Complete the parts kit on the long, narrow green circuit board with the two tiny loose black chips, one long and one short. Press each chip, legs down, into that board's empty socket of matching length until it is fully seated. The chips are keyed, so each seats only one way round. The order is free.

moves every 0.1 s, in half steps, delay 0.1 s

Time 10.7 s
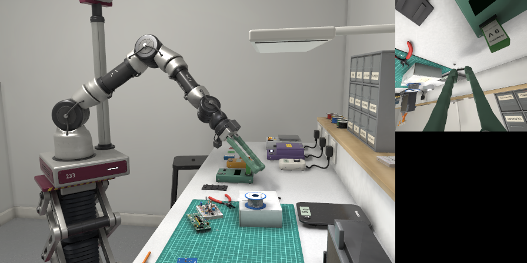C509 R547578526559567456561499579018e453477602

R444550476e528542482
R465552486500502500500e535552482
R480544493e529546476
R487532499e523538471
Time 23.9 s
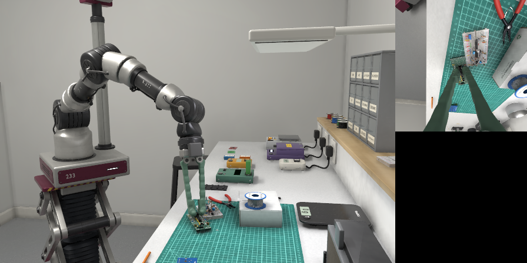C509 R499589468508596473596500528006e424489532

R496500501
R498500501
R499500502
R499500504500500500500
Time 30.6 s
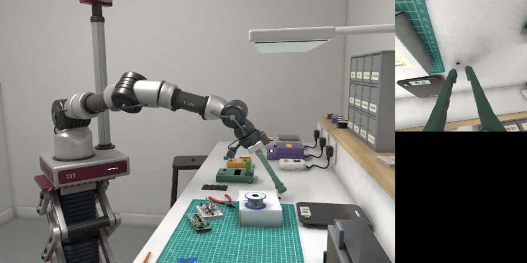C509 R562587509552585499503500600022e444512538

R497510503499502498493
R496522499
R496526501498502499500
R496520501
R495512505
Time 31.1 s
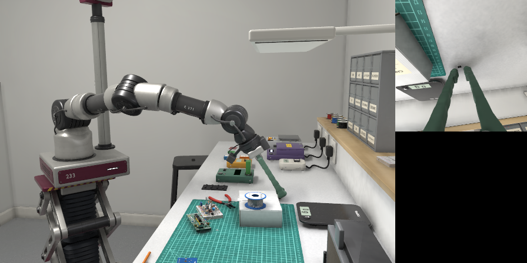C509 R563591508553585498504500600015e444514537

R495506505
hold
R496504507
hold
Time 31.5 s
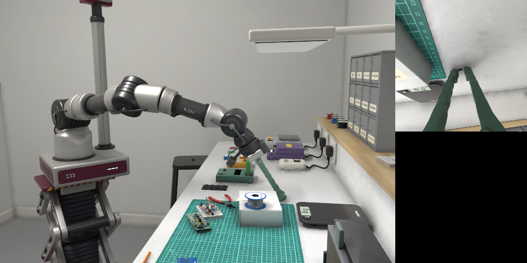C509 R563593508553585498504500600015e444515537

hold
R496502507
R496500507500500500493
hold
hold
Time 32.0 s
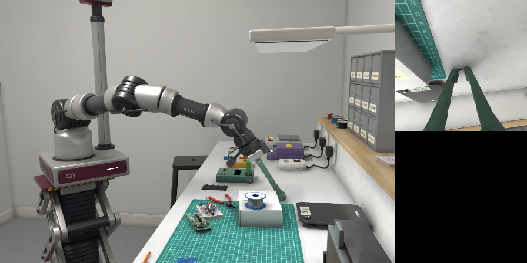C509 R563593508553585498504500600013e444515537

hold
hold
R495498503
R495496503
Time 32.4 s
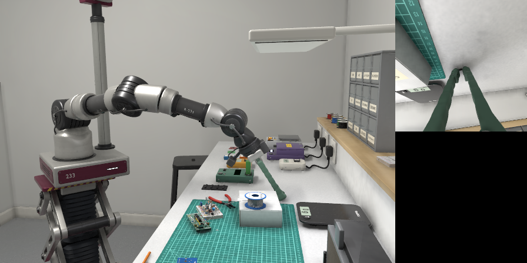C509 R563593508553585498504500600008e444515537

R495492503
R495488505
R496482507
R496482507
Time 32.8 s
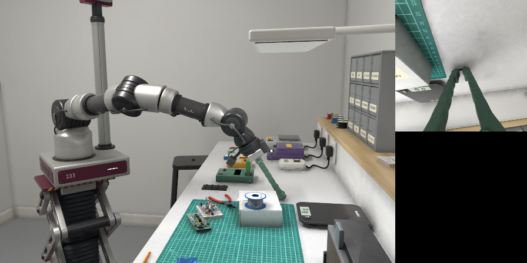C509 R563592508553585498504500600008e444514537

R495486505
hold
hold
hold
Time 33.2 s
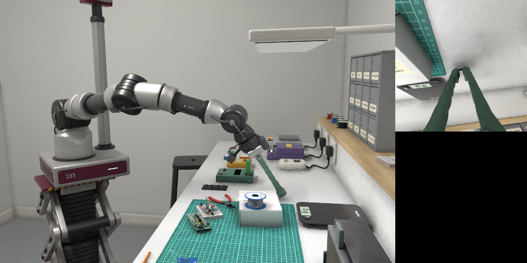C509 R563590508553585498504500600008e444513538

R486488510500504500500e508532498
R474482513501510502500e499508496
R462482514499526504500e500478508
R459488517500542508500
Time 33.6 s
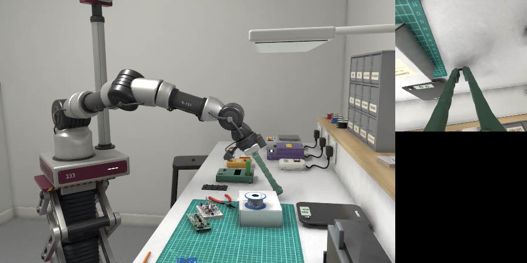C509 R559589509552585495510500599008e442510536

R455492518500556508500
R454494514499564504500
R454496514498566501500
R455500516496566499500
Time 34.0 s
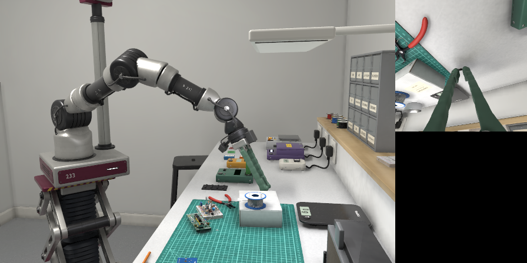C509 R550588512543587475550500586008e442493547

R457504516495558497500
R459510515495546495500
R464514512495530497500
R472518512498514499500
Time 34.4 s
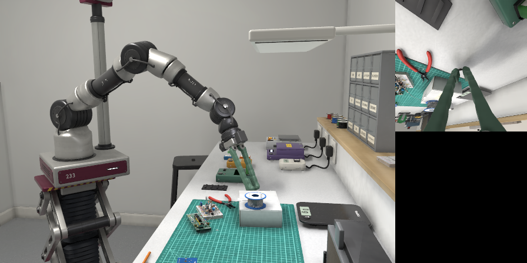C509 R541590515532585458580500560008e448483567

R481516507
R487514506
R493510506
R495508505
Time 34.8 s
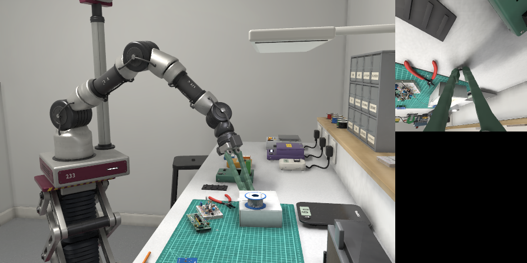C509 R538593515531585457581500559008e449482569

hold
hold
hold
R495500503498500501506
hold
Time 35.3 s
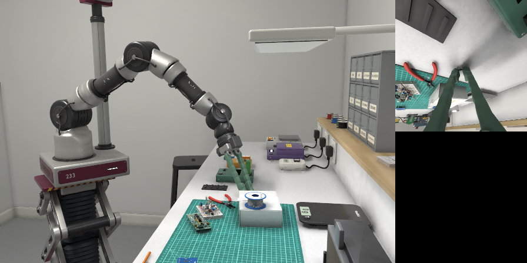C509 R538593516532585457581499559008e449483569

R500500506500500500500
hold
R499498504
R499492504
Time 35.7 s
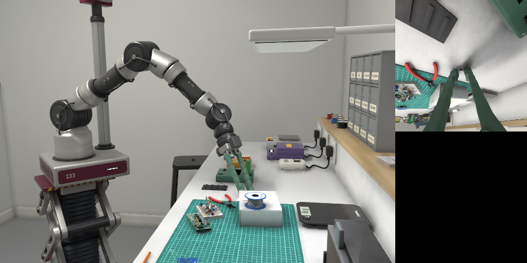C509 R538593516531585457581500558014e449482569

R499486502
R497484503
R497486503501496502500
R497492505500488506500
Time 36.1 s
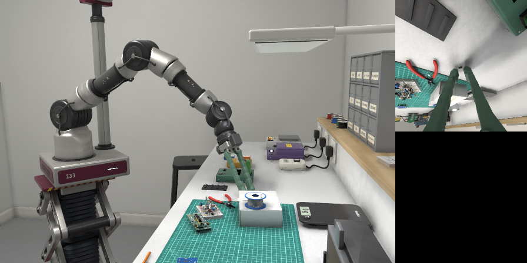C509 R538591516531585457581500559014e448481569

R499496504502474514500
R500498506503458520500e485546413
R497498505506448523500
R497496505506442523500
